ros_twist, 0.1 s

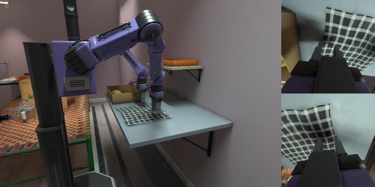R 460 -148 857, -1 0 -100, -3 -100 0, 41. L 464 91 857, -1 0 -100, 1 -100 0, 40. Base. Camera 65 -902 1191, 35 90 -26, 93 -37 -1

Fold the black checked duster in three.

right_twist: {linear: {x: 0.211, y: -0.003, z: 0.001}, angular: {x: -0.02, y: 0.05, z: -0.06}}
right_gripper: {position: 0.041}
left_twist: {linear: {x: 0.205, y: -0.006, z: 0.001}, angular: {x: 0.00, y: 0.00, z: 0.00}}
left_gripper: {position: 0.040}
cmd_vel: {linear: {x: 0.000, y: 0.000}, angular: {z: 0.00}}
